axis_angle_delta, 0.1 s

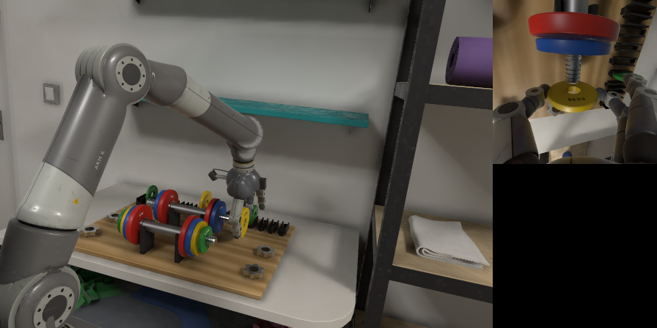R 655 -131 97, 25 2 -97, 96 7 25, 81, tips 0 -57 176, 30 94 176, 0 48 177, -30 94 176. Base. Camera -299 -486 522, 91 34 -24, 37 -92 9

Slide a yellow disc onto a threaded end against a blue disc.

position: -0.3 0.6 0.1; rotation: -0.10 1.00 0.02 0.5; gripper: 6.6; thumb: 0.0 3.6 -0.6; index: 0.0 0.0 0.0; middle: 0.0 -5.1 -1.6; ring: 0.0 0.0 0.0
base: 0.0 0.0 0.0
